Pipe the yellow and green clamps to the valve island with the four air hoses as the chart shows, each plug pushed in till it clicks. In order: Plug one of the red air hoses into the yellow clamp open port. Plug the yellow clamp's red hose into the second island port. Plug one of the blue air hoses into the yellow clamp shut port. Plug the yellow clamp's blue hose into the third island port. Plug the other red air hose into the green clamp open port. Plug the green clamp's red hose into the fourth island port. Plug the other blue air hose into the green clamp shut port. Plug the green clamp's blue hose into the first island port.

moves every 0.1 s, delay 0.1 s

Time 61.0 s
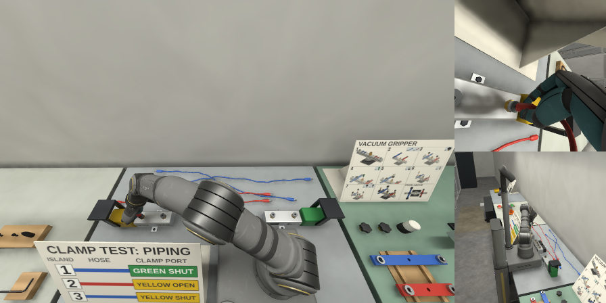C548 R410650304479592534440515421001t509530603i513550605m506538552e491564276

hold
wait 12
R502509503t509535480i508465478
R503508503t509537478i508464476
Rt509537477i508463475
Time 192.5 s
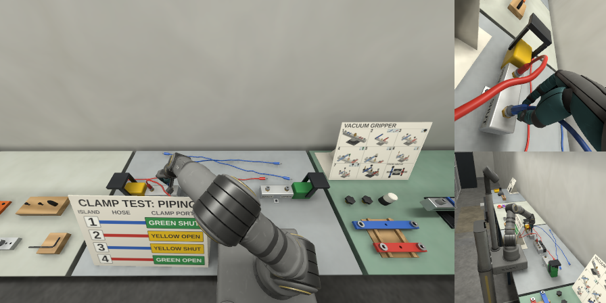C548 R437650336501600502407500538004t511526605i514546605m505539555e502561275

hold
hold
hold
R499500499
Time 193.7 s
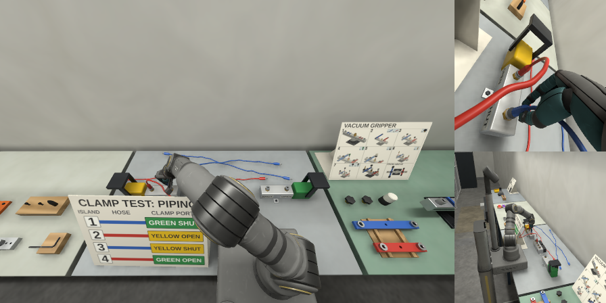C548 R436650336501600502408500538003t508526605i514546605m505539555e501561275

hold
R499501499t507527489i504479489m500500498
R498502498
R498503498
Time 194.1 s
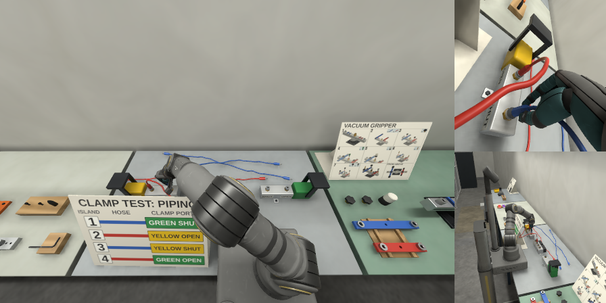C548 R436650336501600502408500538003t508526605i514546605m505539555e501561275

R499504499m500499499
R499506499t509527489i504479489m500499499
R500507500
hold
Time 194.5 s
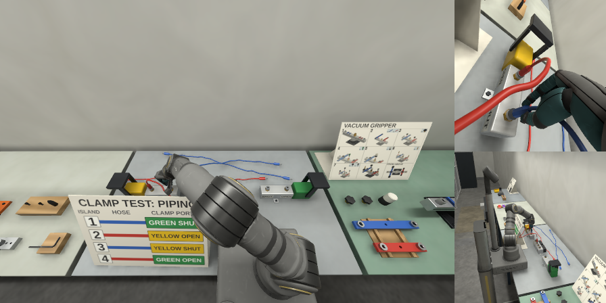C548 R435650335501600502408500538002t505527604i514545604m505539554e501562275

hold
hold
R499506499t511529488i504478488
R498508499t512531487i505477487
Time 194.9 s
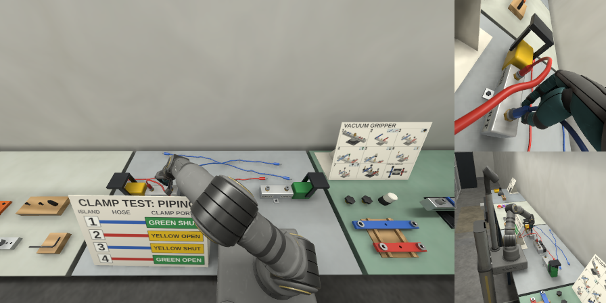C548 R435651336501600502408500538002t504527604i514544604m505538553e500562275

R498509499i504476486
R500510499t514531487
R501510499
R502510500
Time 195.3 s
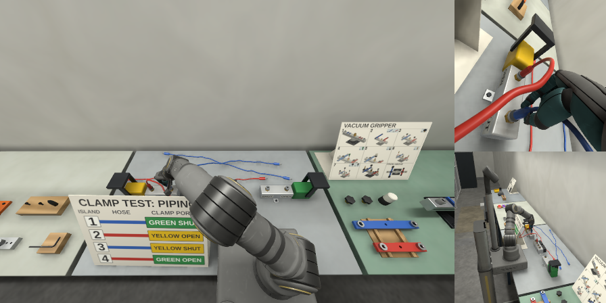C548 R434651335501600502408500538000t499528603i515540603m505538552e500562276

R502508501
hold
R503505501
hold
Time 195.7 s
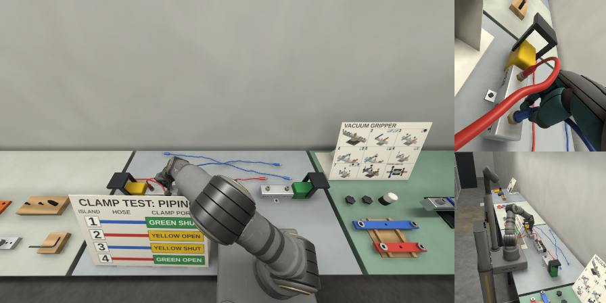C548 R434653335500600502407500538000t497535600i516537602m505539552e500562276

hold
Rt519523491
hold
R503504502t519517495i502488493
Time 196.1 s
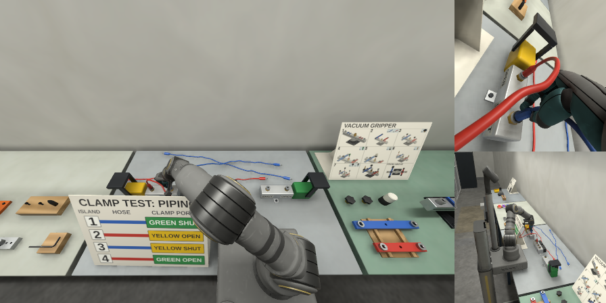C548 R434653335500600501408499538000t495536599i516537602m505539552e500563276

R503502502t518512498i501492496
R502500502t518509500i500495498
R502498502t518507501i500497499
R501497501t517507501i500497499
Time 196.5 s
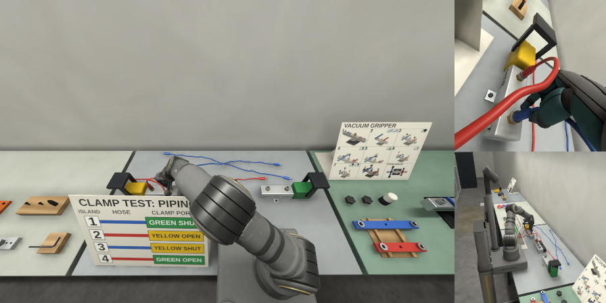C548 R434653335500600501408500538000t497534601i515539603m505539552e500562276

Rt516507500i501497499
Rt513506500i500498499m500499501
Rt511499501i499506501m500499504
R501499498t510490502i498515501m500500506
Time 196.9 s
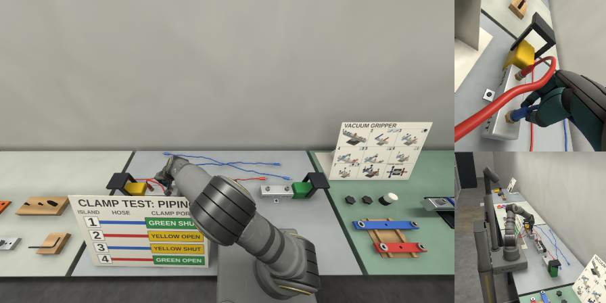C548 R435652335501600502407500538000t500532602i514542604m505538553e500562275

Rt509488502i498516501m500499507
Rt511487502i499513501
Rt514490501i500506500m500499503
Rt511494500i500502500m500500502
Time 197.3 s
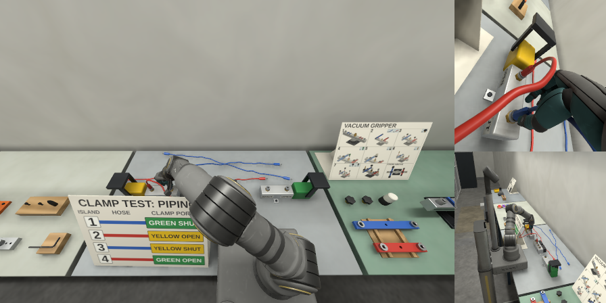C548 R434652335501600502407500538015t510519604i513558605m505537560e500562275

Rt504499500m500500502
R501497500t498502500m500500502
R500492498t496503500
R499486495
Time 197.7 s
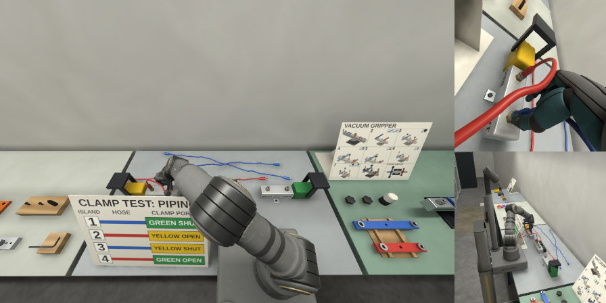C548 R434652335501600502407500538018t515518604i513559605m505536563e500562275

R498480492
R497476491
R497476492
R498480494m500500499
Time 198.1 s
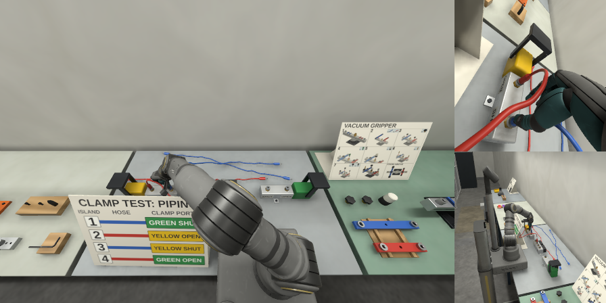C548 R433645332501600502407500538016t513519604i513559605m505536563e502560272

R499488497
R500494498
hold
hold
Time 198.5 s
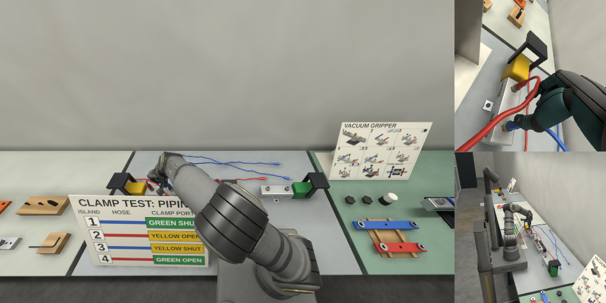C548 R433641331501600502407500538016t513519604i513559605m505536562e503559270

hold
R502490504
R504479508499499501500
R510467517496497502500
R518461525493494503500
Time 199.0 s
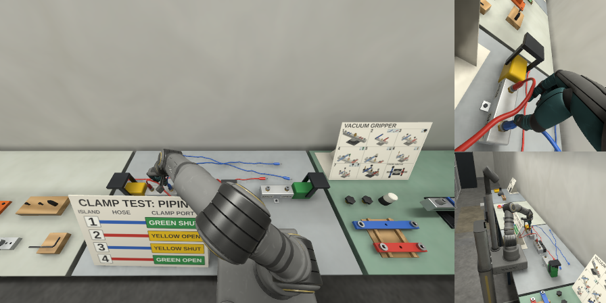C548 R433638332500600501407500537016t513519604i513559605m505536562e504558270

R529462535490492504500
R540466541487489504500
R550475544487489504500
R556483544489489503500
